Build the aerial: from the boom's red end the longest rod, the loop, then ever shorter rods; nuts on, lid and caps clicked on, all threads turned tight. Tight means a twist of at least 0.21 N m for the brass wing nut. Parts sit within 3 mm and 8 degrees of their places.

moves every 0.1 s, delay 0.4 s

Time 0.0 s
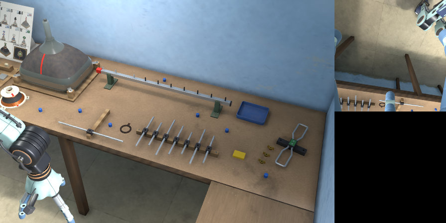C542 R423726404500600499421500561142t500418647i571541647m429541647e347625424

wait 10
B501499500
B504497501
B507494503
B511490504
B515487505
B519484506
B522481507
B525478508
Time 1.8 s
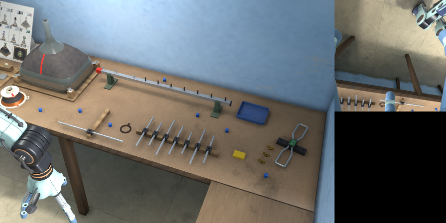C542 R425726405500600499421500561142t500418647i571541647m429541647e350625425

B528476510
B531474511
B534472511
B536469512
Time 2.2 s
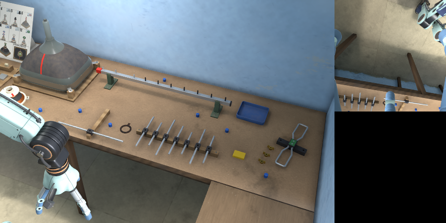C542 R437726410500600499419500559142t500418647i571541647m429541647e362625428

B538467513
B539466513
B541465514
B543464514
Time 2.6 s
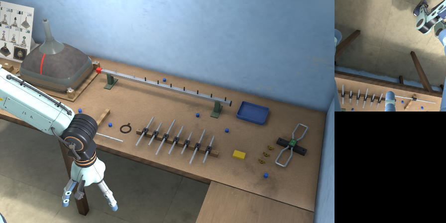C542 R453726416500600499418500557142t500418647i571541647m429541647e376625432

B544463514
B545462515
B544463515
B544462515
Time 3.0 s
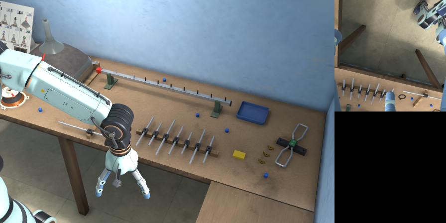C542 R479726428500600499415500553142t500418647i571541647m429541647e404625441

B545462515
B545463515
B543464514
B541465514
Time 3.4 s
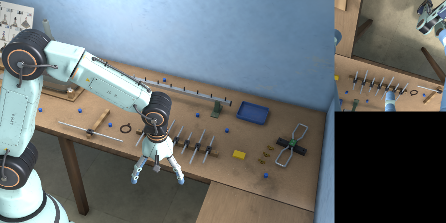C542 R501726439500600499413500550142t500418647i571541647m429541647e422625448

B540466514
B538468513
B536469512
B534471511
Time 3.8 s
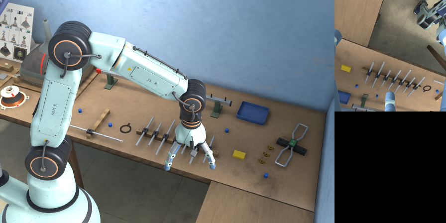C542 R525726453499600499411500546142t500418647i571541647m429541647e446625459

B531473510
B528475509
B526478509
B522481508
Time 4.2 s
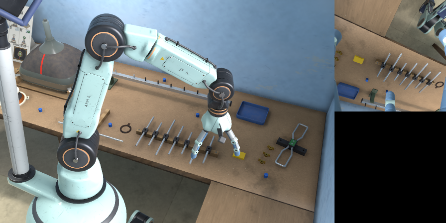C542 R547726467500600499409500542142t500418647i571541647m429541647e471625471

B519484506
B515487505
B512490504
B508493503
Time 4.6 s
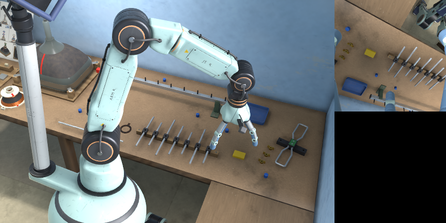C542 R560726476500600499408500539142t500418647i571541647m429541647e482625476

B504496501
hold
hold
hold
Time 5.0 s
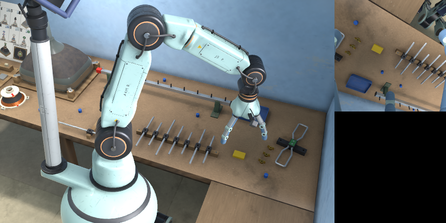C542 R569726482500600499407500538142t500418647i571541647m429541647e490625481

hold
hold
hold
hold
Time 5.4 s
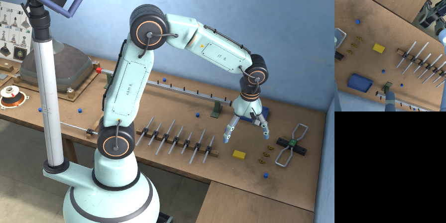C542 R570726483500600499407500538142t500418647i571541647m429541647e491625481

R500504500e500504500
R500511500e500511501
R500519500e501518502
R500525500e502521502
R500526500e502522503
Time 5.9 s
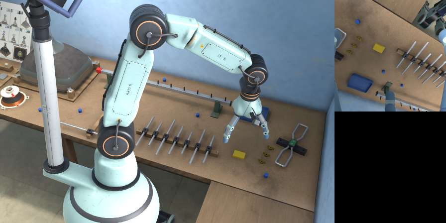C542 R570726483500600499407500538142t500418647i571541647m429541647e491626481

R500523500e501521503
R500521500e500521503
R500520500e500521504
R500518500e499521504
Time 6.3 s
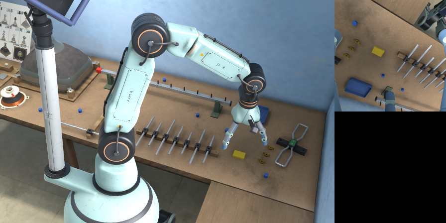C542 R570737483500600499407500538142t500418647i571541647m429541647e492634482

R500513500e496520504
Re496511502
hold
hold
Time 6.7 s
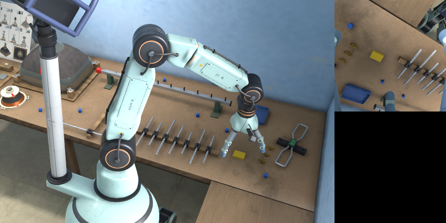C542 R570745483500600499407500538142t500418647i571541647m429541647e492641483

hold
hold
R489502513500498500500t500505500i495497500m505497500
R478504527500495500500t500512500i490494500m510494500
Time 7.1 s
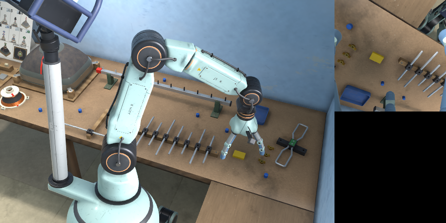C542 R570747483500600499407500538142t500418647i571541647m429541647e491647484

R470504536500493500500i490494500m510494500
R465505539501491500500t500510499i491495499m509495499
R463505539501490500500t500506500i491495500m509495500
R462505537501489500500t500505500i490495500m510495500
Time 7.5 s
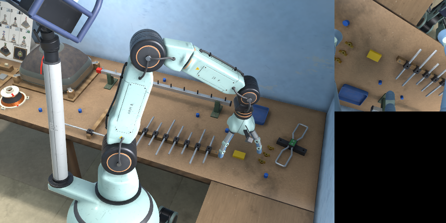C542 R565748488500600499406500534136t500423647i566538647m434538647e487646485

R462506536501488500500t500505500i490494500m510494500
R461506534501487501500t500507500i490494500m510494500
R460505532501486501500t500508500i490494500m510494500
R459505530501486500500t500508500i490494500m510494500
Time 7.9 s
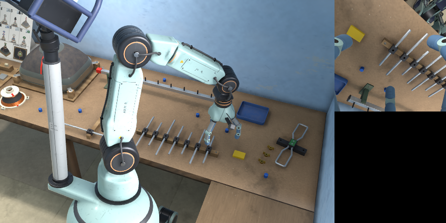C542 R551750503501600499402501522114t500434647i556532647m444532647e479644486

R458506527502485500500t500508500i490494500m510494500
R457506525502484500500t500508500i490494500m510494500
R457505524501484500500t500509500i489494500m511494500
R456505522501484500500t500511500i489494500m511494500
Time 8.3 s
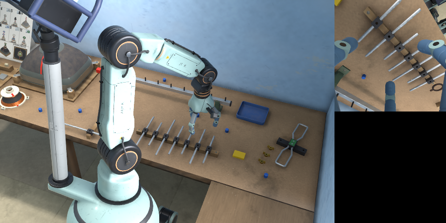C542 R534752518501600500400501502090t500442647i544525647m456525647e470642483

R456505520501484500500t500512500i490494500m510494500
R455506517501484501500t500512500i495497500m505497500
R454505516501483501500t500512500i496498500m504498500
R453505514501483500500t500509500i499499500m501499500
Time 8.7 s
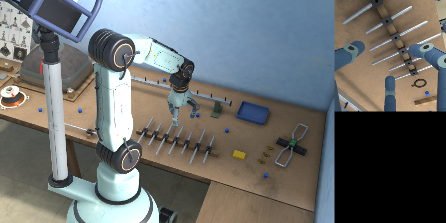C542 R515755529502600501402502478065t500452647i532518647m468518647e465641477

R453506511501484500500t500507498i488493496m512493496
R452506509501484500500t500504500i499499500m501499500
R451505508501484500500t500507498i491495497m509495497
R450505506501484500500t500502501i505503502m495503502
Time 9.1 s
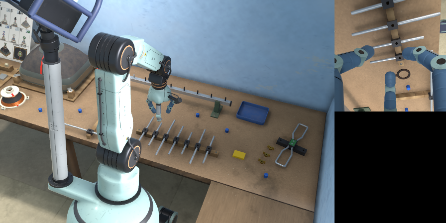C542 R495757537502600502411503454044t500467647i525514647m475514647e466641472

R450506504500485500500m496502501
R448506502500485500500t500498501
R448506500500486501500
R448506497500487501500m499501500
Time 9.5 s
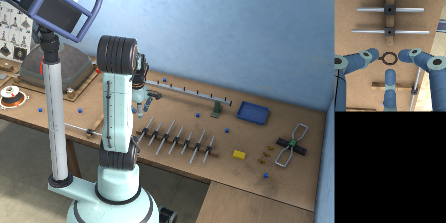C542 R471759541503600504427505432028t500475646i518510645m482510645e471641471

R447506496501488500500
R447508495501489500500
R448514493500490500500
R451520493500490500500
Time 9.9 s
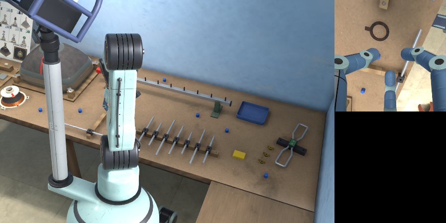C542 R448762540503600505443506418038t500473647i523513647m477513647e473642478

R465523495500492501500
R481523498500495501500
R492515499
hold
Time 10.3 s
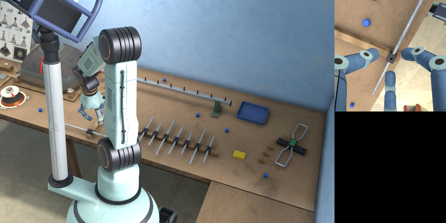C542 R426768538504600507457508410038t500473647i523513647m477514647e467644490

R500501500
hold
R500502501
R501512503500499500500
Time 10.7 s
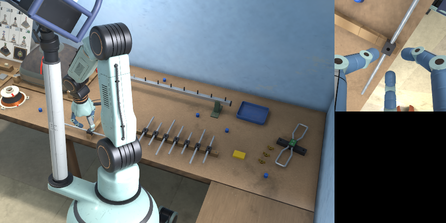C542 R420774537503600507461507408038t500473647i523513647m477514647e462646495

R502523505500498500500
R501526504499498500500
R501522502
R500512501
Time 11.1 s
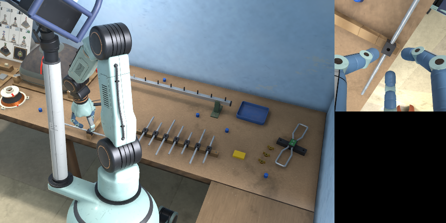C542 R421777537503600507462507408038t500473647i523513647m477514647e460646497

R500504500501499500500
hold
hold
R500500500t500503501i495497500m504498500
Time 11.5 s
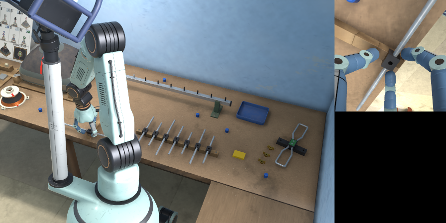C542 R421785539503600506464506407038t500473646i523513647m477514647e456649504

R500498500
Rt500504500i494497499m504497500
Rt500506500i494497499m504497500
Rt500506500i495497500m504497500
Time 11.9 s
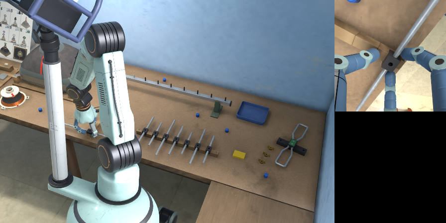C542 R421785539503600507464507407037t500474646i523513647m477513647e456649504

Rt500505500i499500500m500501500
Rt500505500
R500499500t500503499i494497498m505498498
R500491499t500505497i489494495m510494496
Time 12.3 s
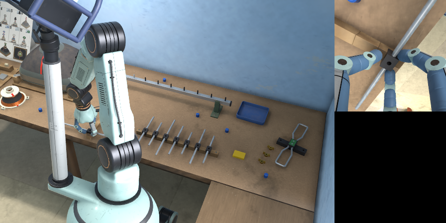C542 R421785538503600507464507407026t500480647i518510647m480510647e456649504

R499481499500501500500t500507496i485491493m515491494
R499468501500505500500m514493494
R499459506500511500500i486494493
R499456520499516500500
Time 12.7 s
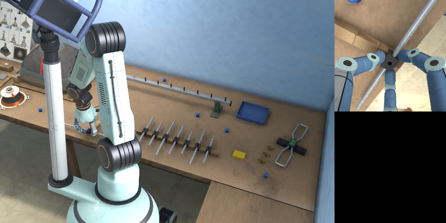C542 R421784538503600506464507407024t500483647i518510647m480511647e456649504

R500459535499521500500
R501472548500525500500i487494494
R502486556500526500500
R503496560500528500500
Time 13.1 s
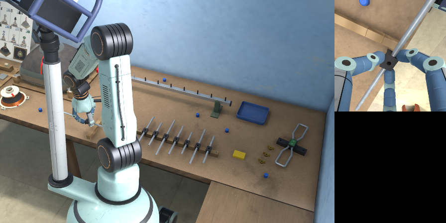C542 R421769541503600507454507412022t500483646i517509647m481509647e463645495

R503500561500530500500
R502500561500531500500
R502500561501531500500
R503501562501530499500
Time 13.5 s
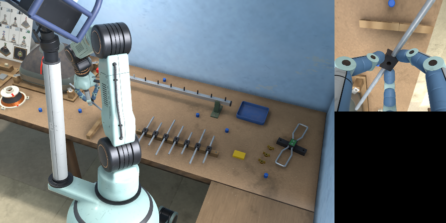C542 R421758566505600503420506440022t500483646i517509647m481509647e460649503

R503501562501530499500i486495494m513495495
R503501561501528500500
R503501560501526500500
R502503557501522500500
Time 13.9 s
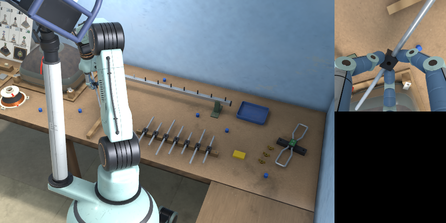C542 R422758589506600501403506477022t500483646i517509647m481509647e455656516

R502506553501518500500
R501511542501513500500m514495494
R501515528501509500500
R500511514
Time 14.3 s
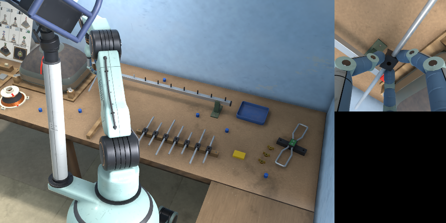C542 R424759619507600497403507522022t500483646i517509647m481509647e448680540

R500504505501501500500
hold
hold
hold
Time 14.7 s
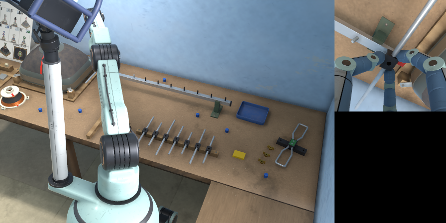C542 R425764631506600496407507536022t500483646i517509647m481510647e445698549

R499501501502499501500
R499502503503499502500
R500502503502499503500
R500504502i486495494m515496494
R500505501
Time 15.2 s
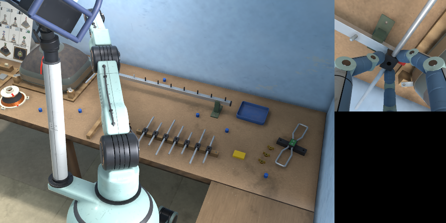C542 R425764632506600497407507537022t500483646i517509647m481510647e444700550

R500506500
R500506500
R500506500
R500506500
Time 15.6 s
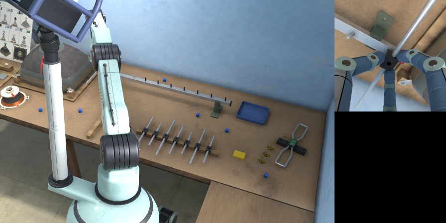C542 R424766633503600500407503535022t500483646i517509647m481510647e446697549

R500505500
R500505500
R500506500
R500506500
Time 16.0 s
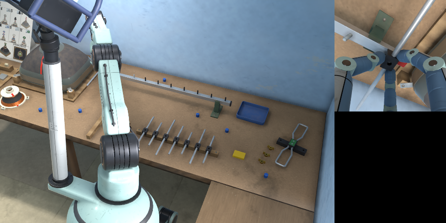C542 R424769633503600500407503535022t500483646i517509647m482510647e446698550

hold
hold
Rt500505498i488497495m511496495
Rt500502499i495499498m504498498
